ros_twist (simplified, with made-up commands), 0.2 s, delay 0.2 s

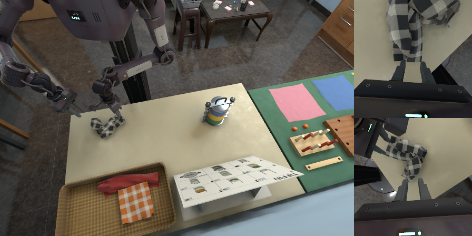R 352 -116 133, 6 34 -94, 99 -17 0, 24. L 285 25 50, 0 0 -100, -62 -79 0, 34. Base. Camera 746 410 844, -50 -5 -86, -11 99 1

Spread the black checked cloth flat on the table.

right_twist: {linear: {x: 0.000, y: 0.000, z: 0.000}, angular: {x: 0.00, y: 0.00, z: 0.00}}
right_gripper: {position: 0.024}
left_twist: {linear: {x: 0.002, y: -0.002, z: -0.029}, angular: {x: 0.00, y: 0.00, z: 0.09}}
left_gripper: {position: 0.034}
cmd_vel: {linear: {x: 0.000, y: 0.000}, angular: {z: 0.00}}
